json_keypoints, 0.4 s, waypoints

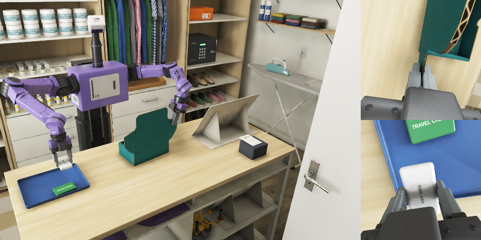R 489 -424 84, 12 -1 -99, -8 -100 0, 55. L 622 150 186, -3 -30 -95, -100 -2 4, 7. Base. Camera 1767 -796 923, -68 59 -44, 64 77 4
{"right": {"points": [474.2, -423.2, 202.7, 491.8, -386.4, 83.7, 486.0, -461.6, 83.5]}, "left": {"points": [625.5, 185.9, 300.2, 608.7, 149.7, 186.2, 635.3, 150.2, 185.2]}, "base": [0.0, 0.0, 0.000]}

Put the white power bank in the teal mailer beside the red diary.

{"right": {"points": [484.0, -336.3, 242.8, 500.6, -306.4, 123.7, 497.1, -367.3, 123.6]}, "left": {"points": [625.1, 186.1, 300.2, 609.3, 149.9, 186.2, 634.0, 150.4, 185.3]}}
